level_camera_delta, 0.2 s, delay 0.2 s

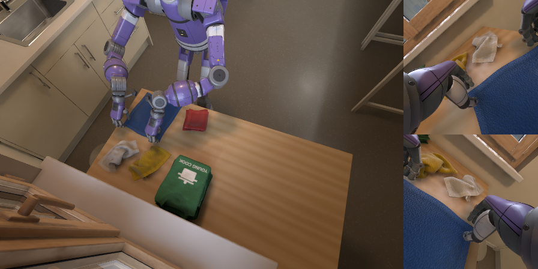R -499 963 566, 1 100 0, -41 1 -91, 31, tips 15 24 125, 21 70 126, 4 70 126, -13 69 122. L -322 962 477, 0 100 0, 49 0 87, 30, tips 15 -24 124, 21 -69 125, 4 -69 125, -12 -70 122. Base. Camera 1816, -7 90 44, 100 8 0

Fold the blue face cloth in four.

R500516500t500500500m500500500r500500500 L500515500t500500500i500500500m500500500r500499500 B500500500
